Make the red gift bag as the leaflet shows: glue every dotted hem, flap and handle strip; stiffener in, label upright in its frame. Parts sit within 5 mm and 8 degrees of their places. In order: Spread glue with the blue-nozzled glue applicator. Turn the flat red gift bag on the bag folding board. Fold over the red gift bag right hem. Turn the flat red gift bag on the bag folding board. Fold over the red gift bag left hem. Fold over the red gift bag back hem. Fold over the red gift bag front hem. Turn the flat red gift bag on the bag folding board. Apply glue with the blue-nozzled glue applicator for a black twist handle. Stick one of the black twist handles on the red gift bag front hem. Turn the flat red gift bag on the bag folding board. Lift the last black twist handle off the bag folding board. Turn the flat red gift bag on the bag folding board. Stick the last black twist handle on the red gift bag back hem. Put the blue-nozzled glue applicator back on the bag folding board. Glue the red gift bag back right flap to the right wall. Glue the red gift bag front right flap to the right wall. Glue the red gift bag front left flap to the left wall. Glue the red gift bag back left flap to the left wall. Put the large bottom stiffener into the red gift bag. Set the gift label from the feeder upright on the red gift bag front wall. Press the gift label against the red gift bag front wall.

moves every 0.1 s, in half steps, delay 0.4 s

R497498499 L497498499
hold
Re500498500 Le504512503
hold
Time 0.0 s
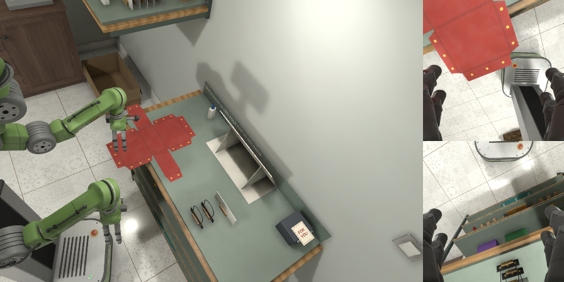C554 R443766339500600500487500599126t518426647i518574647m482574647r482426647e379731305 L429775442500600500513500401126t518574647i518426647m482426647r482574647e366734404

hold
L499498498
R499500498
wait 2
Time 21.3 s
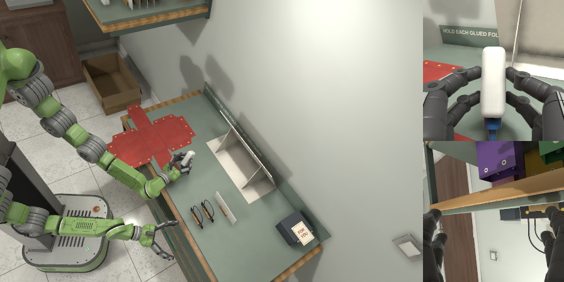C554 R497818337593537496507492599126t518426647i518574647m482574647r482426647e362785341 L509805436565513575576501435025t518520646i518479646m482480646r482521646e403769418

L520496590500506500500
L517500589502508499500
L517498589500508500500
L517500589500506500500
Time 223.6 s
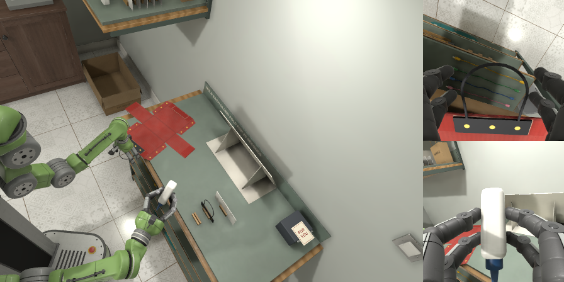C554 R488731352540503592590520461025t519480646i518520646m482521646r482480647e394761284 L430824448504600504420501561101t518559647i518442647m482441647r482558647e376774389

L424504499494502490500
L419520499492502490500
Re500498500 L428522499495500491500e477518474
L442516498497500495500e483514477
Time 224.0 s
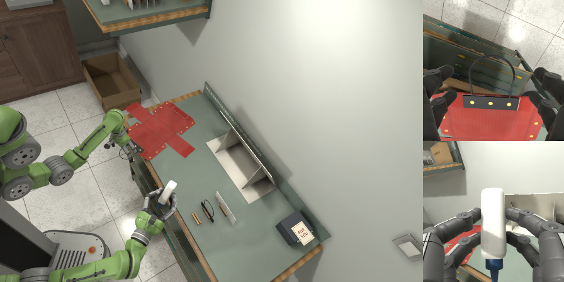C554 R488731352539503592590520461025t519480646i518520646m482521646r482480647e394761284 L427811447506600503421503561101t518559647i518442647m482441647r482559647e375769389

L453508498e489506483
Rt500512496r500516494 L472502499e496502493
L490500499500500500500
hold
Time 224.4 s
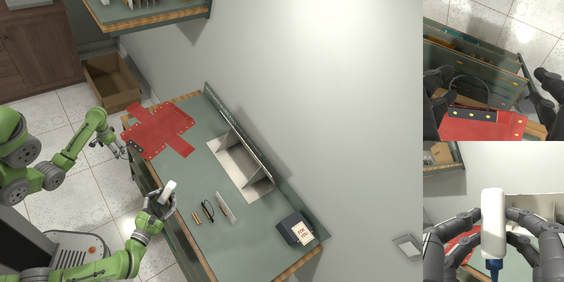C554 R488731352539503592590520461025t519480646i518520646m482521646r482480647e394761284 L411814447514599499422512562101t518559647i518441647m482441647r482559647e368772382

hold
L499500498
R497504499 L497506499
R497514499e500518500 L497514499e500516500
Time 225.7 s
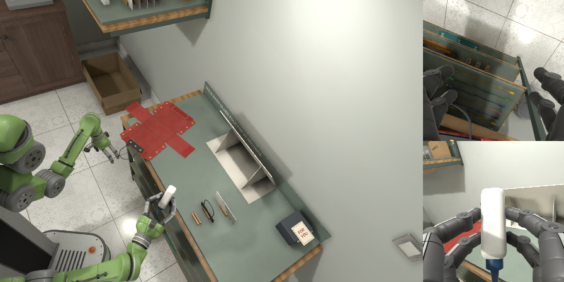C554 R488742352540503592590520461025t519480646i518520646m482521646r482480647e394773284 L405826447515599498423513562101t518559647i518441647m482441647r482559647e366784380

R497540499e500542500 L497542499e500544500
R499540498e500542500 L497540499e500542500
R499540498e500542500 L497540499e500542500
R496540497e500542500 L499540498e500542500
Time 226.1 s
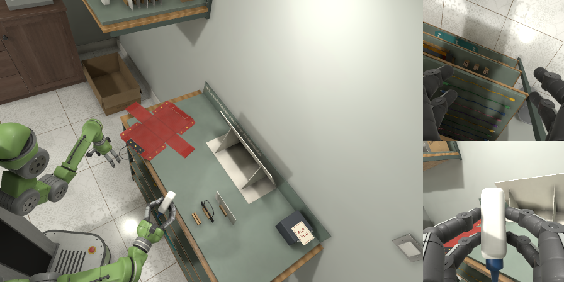C554 R488754352540503592590520461025t519480646i518520646m482521646r482480647e393783284 L405837447515599498423513562101t518559647i518441647m482441647r482559647e366794380

R496538497e500542500 L499538498e501540502
R497538499e502542499 L497538499e500540500
R499538498e502540499 L497540499e500542500
R499538498e500540500 L499540498e500542500
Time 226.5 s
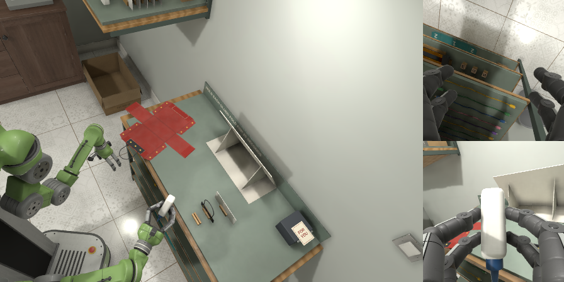C554 R488763352540503592590520461025t519480646i518520646m482521646r482480647e393792284 L405847447515599498423513562101t518559647i518441647m482441647r482559647e366804380

R496538497e500540500 L499538498e501540502
R497534499e502540499 L497534499e501538502
R497524499e504536500 L497526499e501534502
R497512499e503522501 L499514498e501522502
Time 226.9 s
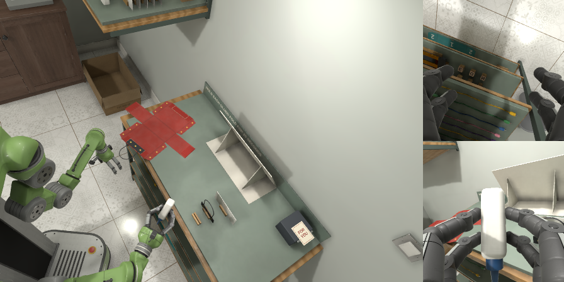C554 R488772352540503592590520461025t519480646i518520646m482521646r482480647e393801284 L405856447515599498423513562101t518559647i518441647m482441647r482559647e366813380

hold
hold
L477480524513484511500
L454458549528470521500
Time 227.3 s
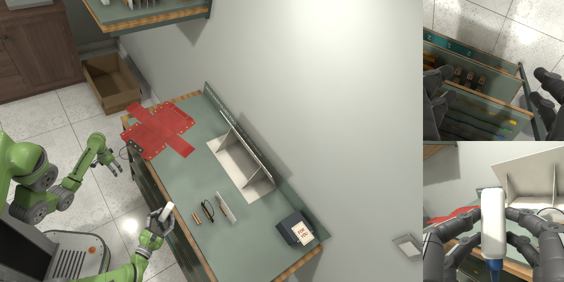C554 R488779352540503592590520461025t519480646i518520646m482521646r482480647e394810284 L405863447515599498423513562101t518559647i518441647m482441647r482559647e366821380

L445444558536462524500
L443438559538458523500
L443430559542456522500
L445422558544456521500
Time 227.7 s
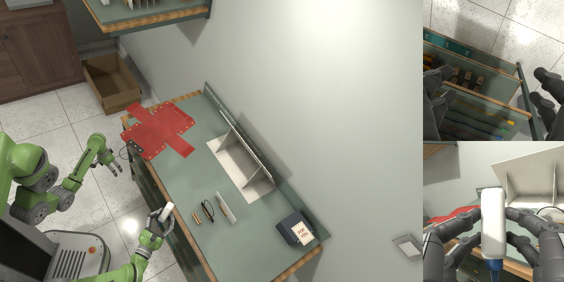C554 R488780352540503592590520461025t519480646i518520646m482521646r482480647e394811284 L403862449512599502419508559101t518559647i518441647m482441647r482559647e366822380

L448414554544456517500
L450410550544456514500
L456404549548456512500
L465402549549456510500
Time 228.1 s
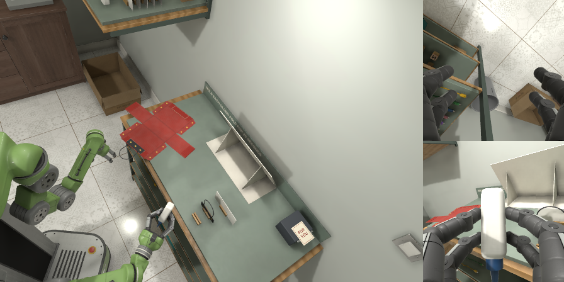C554 R488780352539503592590520461025t519480646i518520646m482521646r482480647e394811284 L391849463490595529407481531101t518559647i518441647m482441647r482559647e367822381

L487404555545462507500
L511412560539468504500
R499500498 L541430569528480501500
L563450573516492500500
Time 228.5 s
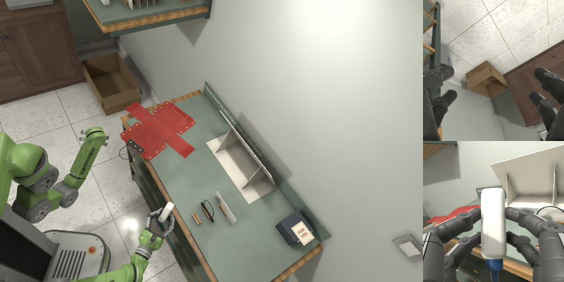C554 R488780352540503592590520461025t519480646i518520646m482521646r482480647e394811284 L380830475468579551406467491101t518559647i518441647m482441647r482559647e370822386

L579468573504504500500e559468570
L591480569496512500500e558464568
L596490561486518499500
L599494555481524499500
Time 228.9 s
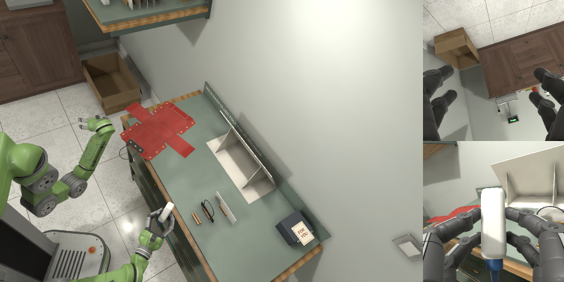C554 R488780352540503592590520461025t519480646i518520646m482521646r482480647e394811284 L382811488452563561412472461101t518559647i518441647m482441647r482559647e379818398

L603498550476528497500
L606502542473530497500
L609502531469534497500
L615502521463538495500
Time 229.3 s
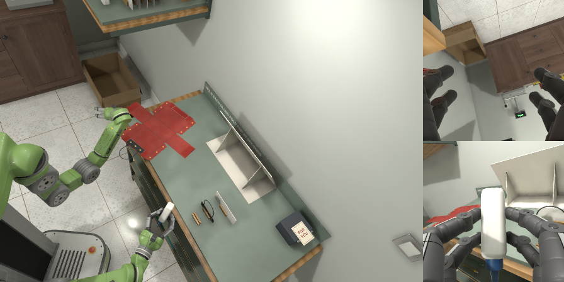C554 R488780352540503592590520461025t519480646i518520646m482521646r482480647e394811284 L401807504455564562411470466101t518559647i518441647m482441647r482559647e391809413

L616500507459542493500
L613498490457544492500
L607492470452546492500
L600486454449546491500
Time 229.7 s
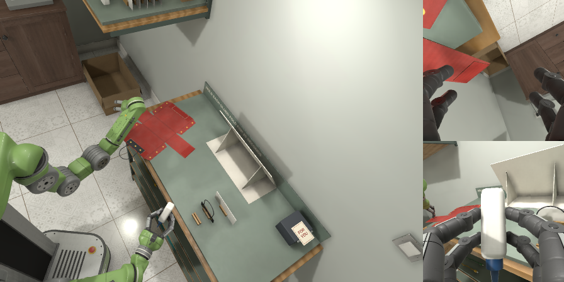C554 R488780352540503592590520461025t519480646i518520646m482521646r482480647e394811284 L424807513467576556406466491101t518559647i518441647m482441647r482559647e402795424

L582482445455542489500
L564480442458536487500
L551478440461532487500e516444516
Re501500502 L544478444466528489500e516456512
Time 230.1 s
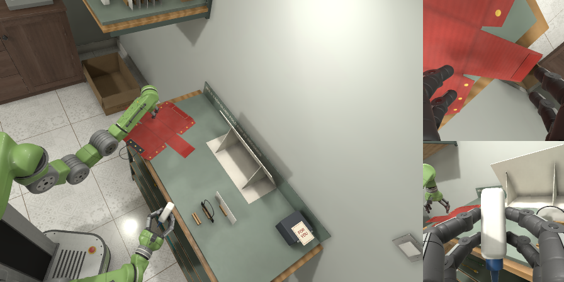C554 R488780352540503592590520461025t519480646i518520646m482521646r482480647e394811284 L449807511484592536408472529101t518559647i518441647m482441647r482559647e412775433

L525488463480518493500e511476508
hold
hold
L496498497499500498500
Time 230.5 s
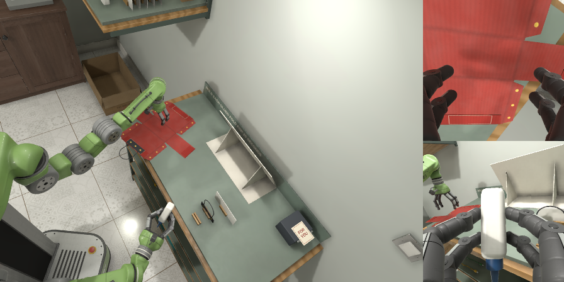C554 R488780352540503592590520461025t519480646i518520646m482521646r482480647e394811284 L464803499496600509419492558101t518559647i518441647m482441647r482559647e417758437

Lt500503500i500497500m500497500r500503500
Lt500509500i500491500m500491500r500509500
Lt500512500i500486500m500486500r500514500
L498498497t500516497i500484497m500484497r500516497
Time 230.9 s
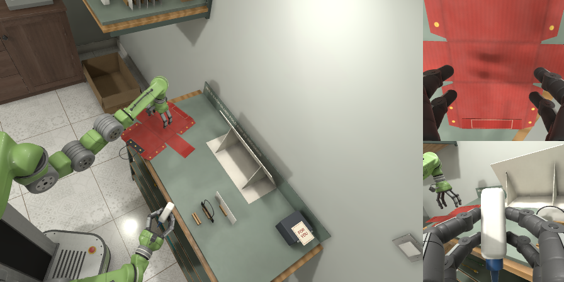C554 R488780352540503592590520461025t519480646i518520646m482521646r482480647e394811284 L468802494499600500423499564101t518559647i518441647m482441647r482559647e418755437

Lt500513495i500484493m500484493r500516493
Lt500514492i500483490m500483490r500517490
Lt500517488i500481488m500482488r500518488
Rt500511496i501483494m501483494 Lt500520485i500480487m500480487r500520487
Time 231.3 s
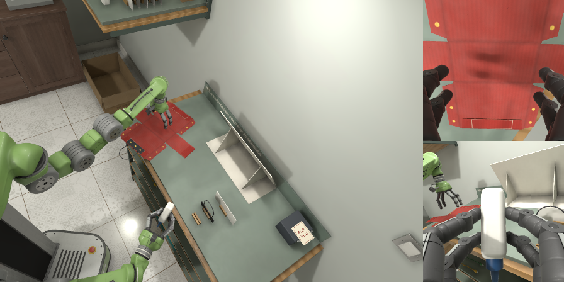C554 R488780352540503592590520461025t519480646i518520646m482521646r482480647e394811284 L468802494500600500423500564120t518568647i518432647m482432647r482568647e418755437

hold
hold
L496536497
L496572497
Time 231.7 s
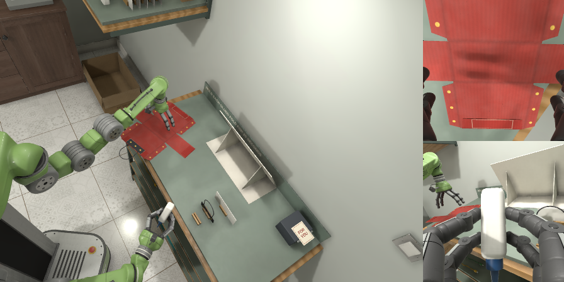C554 R488780352540503592590520461025t519480646i518520646m482521646r482480647e394811284 L468802494500600500423500564126t518587638i518412638m482412638r482588638e418755437

L494590497
L496584497
L496566497
L498542497
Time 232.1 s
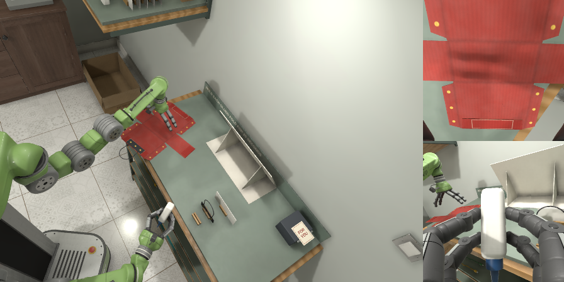C554 R488780352539503592590520461025t519480646i518520646m482521646r482480647e394811284 L468804494500600500423500564126t518601627i518398629m482398629r482602629e418757437

L496524497
L496518497
L496512497
L498512497
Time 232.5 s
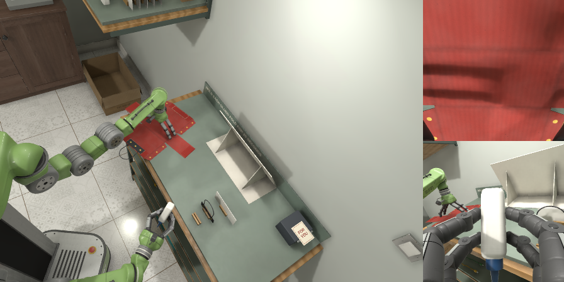C554 R488780352539503592590520461025t519480646i518520646m482521646r482480647e394811284 L468822494500600500423500564126t518601627i518398629m482398629r482602629e417770437

L498514497
hold
L496512497498492501500
L496512497498482501500
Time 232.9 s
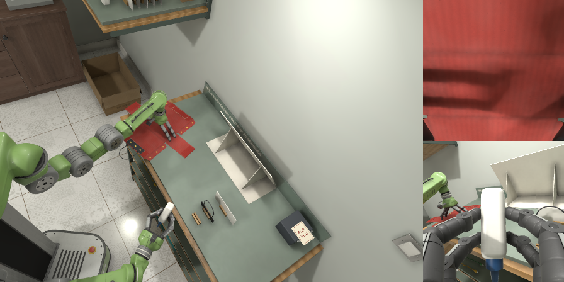C554 R488780352540503592590520461025t519480646i518520646m482521646r482480647e394811284 L468826494501600500423500564126t518601627i518398629m482397628r482602628e417773437

L498512497498472501500
L497512495498464501500
L495512496498458501500
L496512497498454501500r500499501
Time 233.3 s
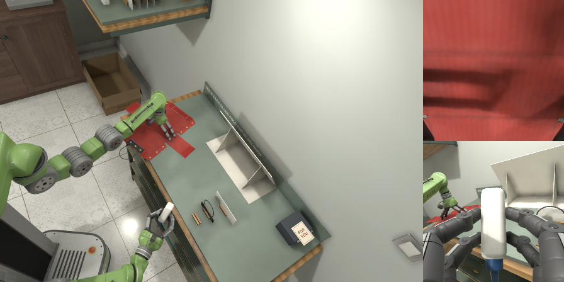C554 R488780352539503592590520461025t519480646i518520646m482521646r482480647e394811284 L468826494501600500422501563126t518601627i518398628m482397628r482603628e417773437

L496512497498452501500e500502500
L498512497498452501500m500501501e500504500
L497512495498454501500
L495512496498454501500
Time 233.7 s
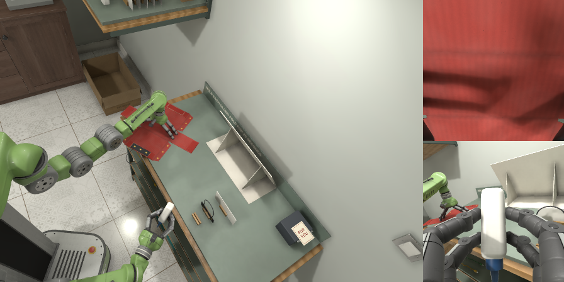C554 R488780352540503592590520461025t519480646i518520646m482521646r482480647e394811284 L468826494501600501410500544126t518601627i518398628m482397628r482603628e417772436

L495512496498452501500m500501501
L496512497498452501500e499502498
Re500496500 L495512496498452501500r500498502e500512500
L495512496498454501500e499514498
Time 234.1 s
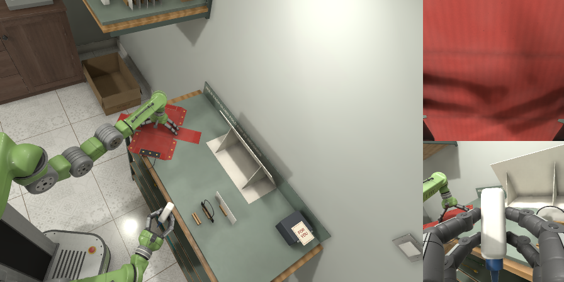C554 R488780352540503592590520461025t519480646i518520646m482521646r482480647e394811284 L468826494501600501401500514126t518601627i518398628m482397628r482603628e417771436

L495512496498454501500m500502501e499506498
L494512494498452501500r500497502
L493512495498452501500t501500500e495508496
L493512495498454501500e496512497
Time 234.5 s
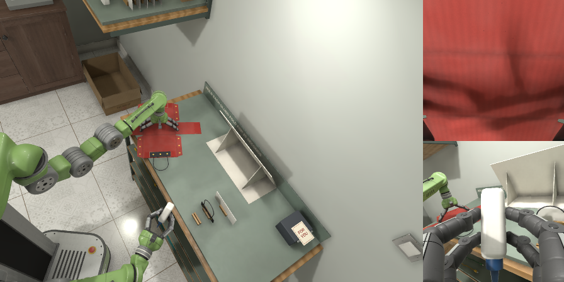C554 R488780352539503592590520461025t519480646i518520646m482521646r482480647e394811284 L468826494500600501402500482126t518601627i518398628m482397628r482603628e417771436

L492512493498454501500r500497502e496512497
L492512493498452501500
L492512493497452499500
L489512492497454499500e493510495
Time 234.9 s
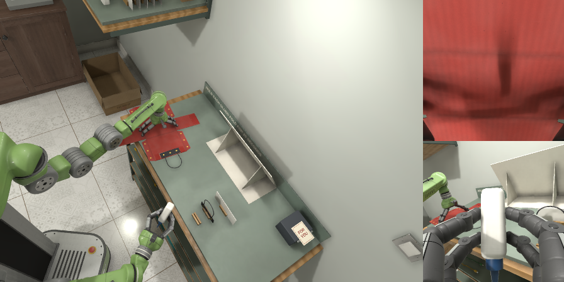C554 R488780352540503592590520461025t519480646i518520646m482521646r482480647e394811284 L467826494500600501412501453126t518601627i518398628m482398629r482603628e417771436

L487512489498456501500e491522491
L484512488500460500500e490526490
L483512486500468500500m500499500
L482514487497474499500t499500500m500499500
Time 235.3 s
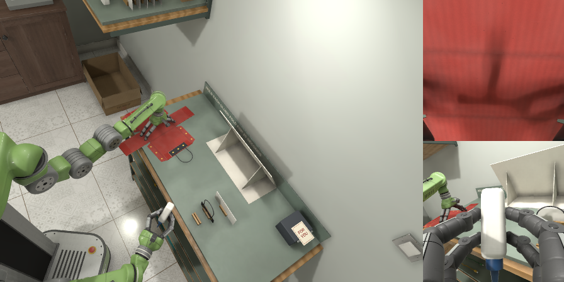C554 R488780352539503592590520461025t519480646i518520646m482521646r482480647e394811284 L467826493500600500431500428126t519601627i518398628m482398629r482602628e416771435

L488514491497482499500
Lm500502501
L497514495i500501501
Lm500503501r500501500
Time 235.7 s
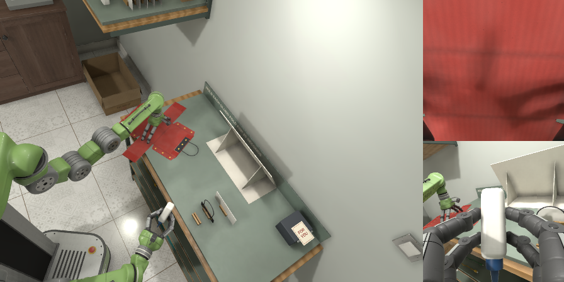C554 R488780352539503592590520461025t519480646i518520646m482521646r482480647e394811284 L464826492500600501451500413126t519601627i518397628m482397628r482602629e414774434

Lm500503502
hold
L497510495t500497502i500505503m500504503r500496503
L497504495t500491507i500511506m500510506r500489506
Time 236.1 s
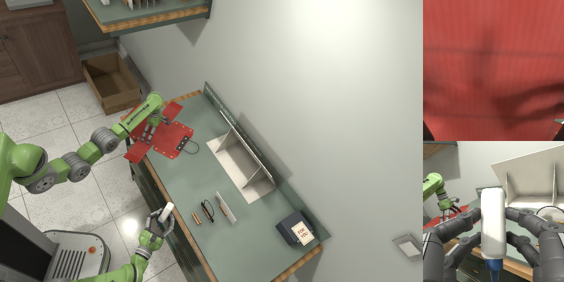C554 R488780352540503592590520461025t519480646i518520646m482521646r482480647e394811284 L463826491500600499457500410126t518601627i518396628m482397628r482601630e413774433

L497496495t500488510i500514509m500514509r500486509
L497478495t500488510i500513509m500513509r500487509
L496466497t500488509i500512508m500513508r500487508
L496472497t500488508i500510506m500510506r500490506
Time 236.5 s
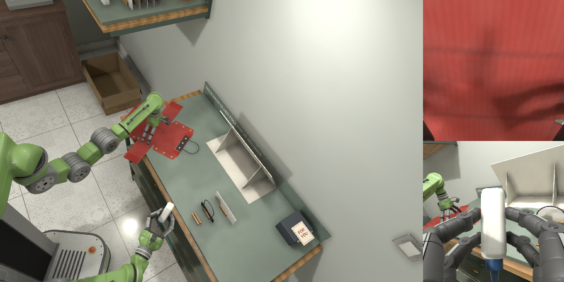C554 R488780352540503592590520461025t519480646i518520646m482521646r482480647e394811284 L463826491500600500457500410126t518600628i518399629m482398629r482603628e413774433

Lt500489507i500511507m500511507r500489507
Lt500491506i500512507m500511507r500489507
Lt500492503i500511505m500511505r500489505
Lt500492502i500512503m500512503r500488503
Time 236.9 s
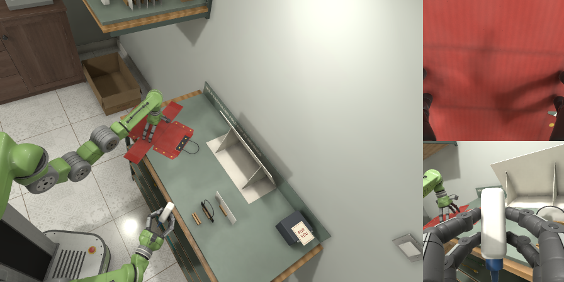C554 R488780352540503592590520461025t519480646i518520646m482521646r482480647e394811284 L463821491500600499458500409126t518585640i518414639m482414639r482587639e413771433

L499496498t500494500i500511501m500510501r500490501
R497492499 L499490498i500512500m500512500r500489500
R496478497e500480500 L496478497t500496500i500509500m500510500r500494500e502488499
R496464497e500464500 L496464497t500493500i500504500m500504500r500495500e502472499
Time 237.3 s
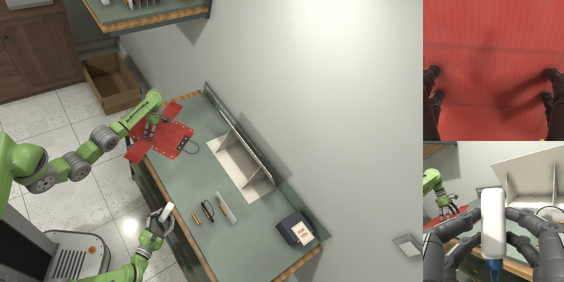C554 R488780352540503592590520461025t519480646i518520646m482521646r482480647e394811284 L463820490500600499458499409126t518573647i518427646m482427646r482574646e413770433

R496452497e503456501 L496452497m500501500e503458501
R497450499e505456502 L498448497t500497501i500509501m500509501r500489501e503454501
R499450498e505456502 L499450498t500501500i500501500m500502500r500497500e503454501
R499456498e503456501 L499456498t500498500e503456501
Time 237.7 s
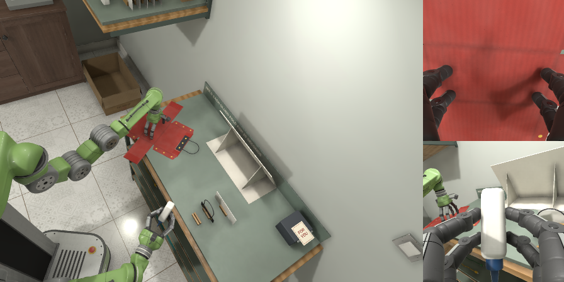C554 R488777352540503592590520461025t519480646i518520646m482521646r482480647e394809284 L463817491500600499458499409109t518566647i518441647m482441647r482562646e413769433

R498458497e500456500 L496456497t500494500i500505500m500505500r500495500e502458499
R496456497e500456500 L496454497t500489501i500513501m500513501r500487501e502458499
R496456497e501456502 L496456497t500499500i500498500m500497500r500502500e502458499
R497456499e503456501 L497456499t500502499i500493499e502456499
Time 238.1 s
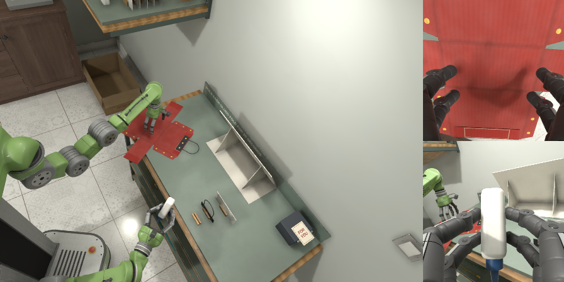C554 R488767352539503592590520461025t519480646i518520646m482521646r482480647e394800284 L463807491500600499458500409102t518562647i518444647m482445647r482556647e413759433

R499458498e503458501 L499458498m500491499e502458499
R498466497e500462500 L499466498e502466499
R496482497e497474499 L498482497e502480499
L496492497r500501500
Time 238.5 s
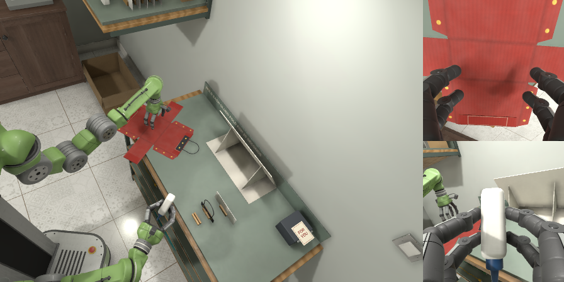C554 R488758352540503592590520461025t519480646i518520646m482521646r482480647e394790284 L463798491500600499458500409092t518556648i518448648m482448648r482552647e413750433

hold
R499496498
hold
hold
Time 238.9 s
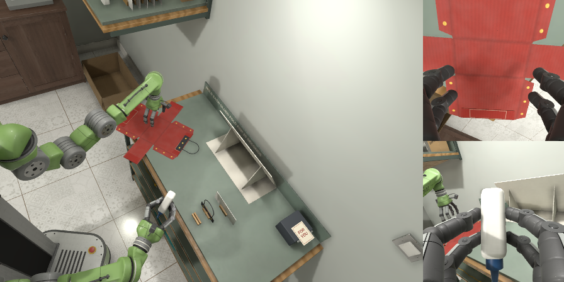C554 R488752352540503592590520461025t519480646i518520646m482521646r482480647e393783283 L463792490500600499459499409099t518558647i518442647m482442647r482557647e413743433

L497500474506510499500
L497506437511524496500
L500510406516538496500
L502510392520550496500
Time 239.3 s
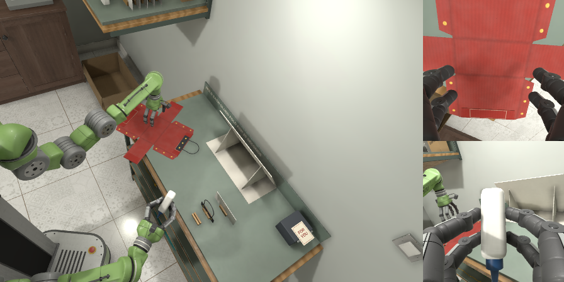C554 R488752352539503592590520461025t519480646i518520646m482521646r482480647e394782284 L463792491500600499458499409099t518558647i518442647m482442647r482558647e413743433

L501512390526560497500
L501512394528568501500
L504510404529572502500
L507510414531572506500
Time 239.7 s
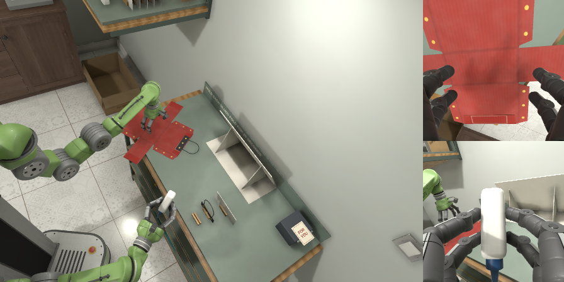C554 R488752352539503592590520461025t519480646i518520646m482521646r482480647e394782284 L463794477504600509441510420099t518558647i518442647m482442647r482558647e409752422

L507510423532570508500
L509508429533570509500
L507506434535570513500
Rt500511497i501483494m501483494r501517494 L506506437534568516500
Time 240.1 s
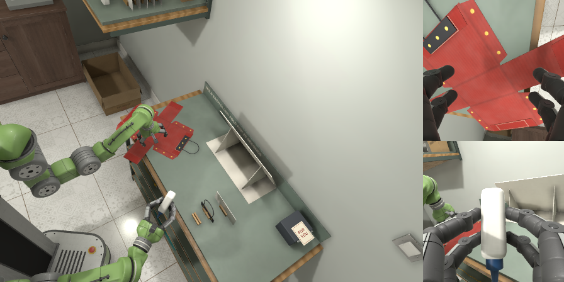C554 R488752352539503592590520461025t519480646i518520646m482521646r482480647e394782284 L464796456514595526410523462099t518558647i518442647m482442647r482558647e400770403

L508506441535566517500
L510506444537566516500
L509504447537564518500
L509504449539564522500
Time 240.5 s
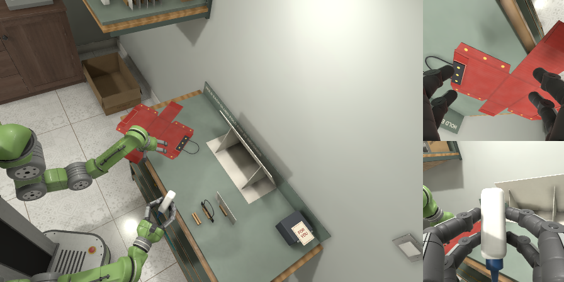C554 R488752352539503592590520461025t519480646i518520646m482521646r482480647e394782284 L466798442524588541403518518099t518558647i518442647m482442647r482558647e393782390

L510504451542562522500
L512504452542560522500
L513504454543560524500
L511504455546560525500
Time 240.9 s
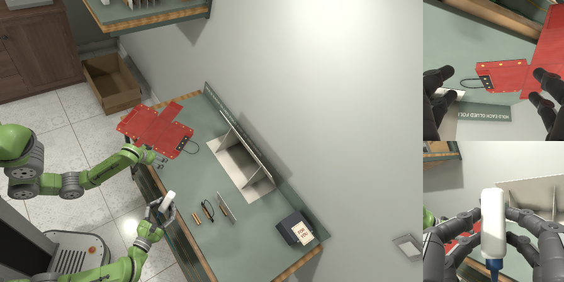C554 R488752352539503592590520461025t519480646i518520646m482521646r482480647e394782284 L469799430535579550422495563099t518558647i518442647m482442647r482558647e386791383

L511504455548556524500
L514502456549556526500
L516502455550554527500
L517502456551552526500
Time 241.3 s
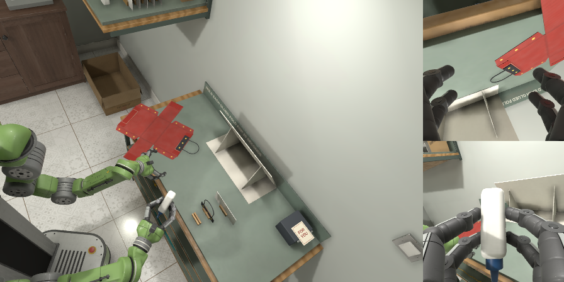C554 R488752352539503592590520461025t519480646i518520646m482521646r482480647e394782284 L472800421546569556461460583099t518558647i518442647m482442647r482558647e379796379

L519502455553550525500
L518502454556548526500
L519502453557546525500
L522502453557544525500
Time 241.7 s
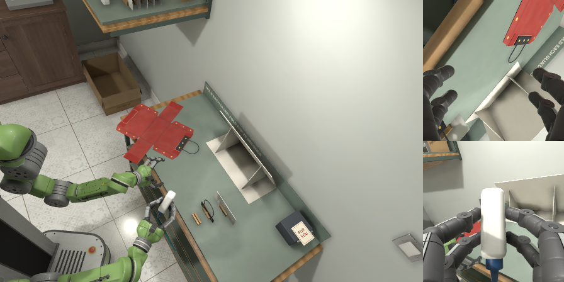C554 R488752352539503592590520461025t519480646i518520646m482521646r482480647e394782284 L476800411557558558504428569099t518558647i518442647m482442647r482558647e373799377

L524502452560542526500
L526502449563538527500
L530502447563536527500
L532502443565534526500
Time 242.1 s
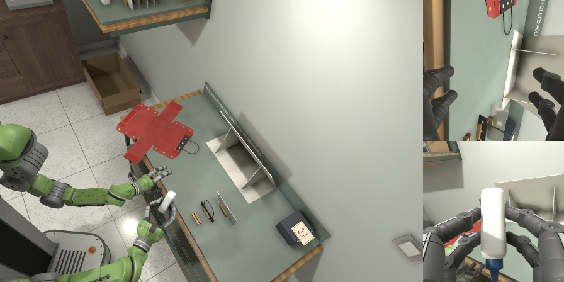C554 R488752352540503592590520461025t519480646i518520646m482521646r482480647e394782284 L481801401567546558538411527099t518558647i518442647m482442647r482558647e369801376

L537500438566530525500
L542500436568528524500
L548500430568526524500
L555498422567522522500
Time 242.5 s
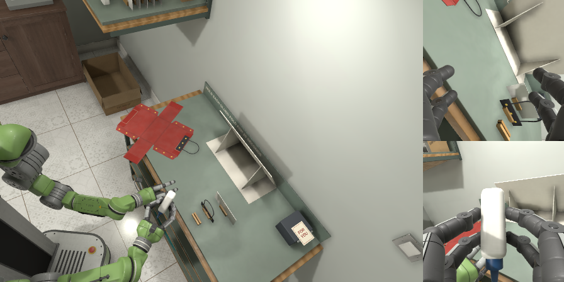C554 R488752352540503592590520461025t519480646i518520646m482521646r482480647e394782284 L488801390575533557555421473099t518558647i518442647m482442647r482558647e369802375

L558498422561516519500
L555498426551512518500
L550498433542508513500
L546496443534506511500
